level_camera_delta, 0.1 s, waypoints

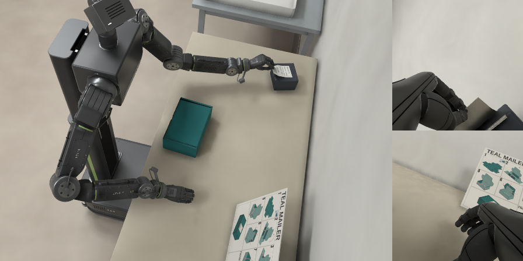R 36 1533 674, 37 88 30, 92 -30 -27, 61, tips 12 2 105, 17 76 105, 3 76 105, -10 77 102, -23 78 90. L 455 1458 1310, 88 47 7, -47 88 -3, 0, tips 13 -34 103, 17 -41 105, 3 -41 105, -10 -38 101, -23 -40 92. Base. Camera 2373, 5 84 54, 100 -6 0

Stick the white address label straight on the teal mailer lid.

R500500500500500500501t500500500i500500500m500499500r500500500l500500500 L508434501500501500501t504469482i498521488m501509495r501503498l500500500 B500500500
